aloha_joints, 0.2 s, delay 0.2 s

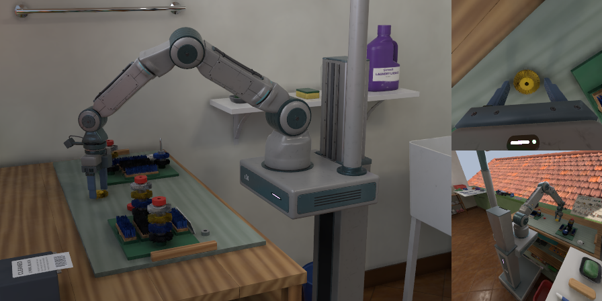R joints 3 50 -21 85 20 48 4, 625 -172 913, 0 -1 -100, -56 -83 1, 73. Torso joints 575. Base. Camera 896 1451 1465, -38 -89 -26, -92 40 -2
[0.059, 0.877, -0.360, 1.482, 0.352, 0.843, 0.063, 0.66, 0.575, 0.000, 0.000, 0.000]

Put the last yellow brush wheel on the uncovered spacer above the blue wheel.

[0.069, 0.887, -0.350, 1.479, 0.359, 0.837, 0.055, 0.30, 0.575, 0.000, 0.000, 0.000]
